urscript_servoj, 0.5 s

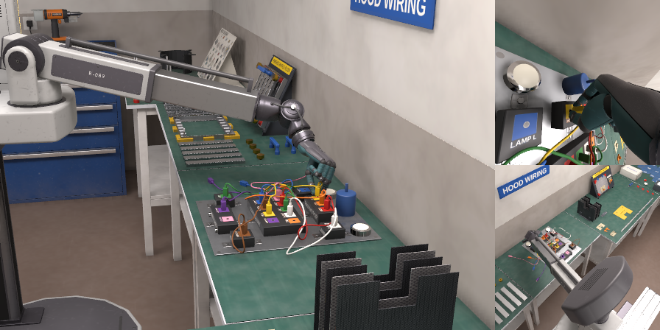R joints 13 78 269 -42 -55 33, 814 -291 56, -23 -35 -91, 80 -60 2, 0, tips 16 39 121, 16 62 122, 7 32 70, -8 29 64, -17 31 57. Torso joints 698. Base. Camera 383 -1828 678, 14 93 -33, 99 -15 0
servoj([0.2296, 1.3610, 0.269, -0.7363, -0.9610, 0.5798])
rq_move(255)
set_thumb([0.016, 0.039, 0.121])
set_index([0.016, 0.062, 0.122])
set_middle([0.007, 0.032, 0.070])
set_ring([-0.008, 0.029, 0.064])
set_little([-0.017, 0.031, 0.057])
set_torso([0.698])
set_base([0.000, 0.000, 0.0000])

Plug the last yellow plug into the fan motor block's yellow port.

servoj([0.3236, 1.3662, 0.239, -0.3633, -0.7535, 0.4946])
set_thumb([0.017, 0.052, 0.116])
set_index([0.018, 0.047, 0.118])
set_ring([-0.008, 0.030, 0.064])
set_little([-0.016, 0.031, 0.058])
set_base([0.000, 0.000, 0.0003])
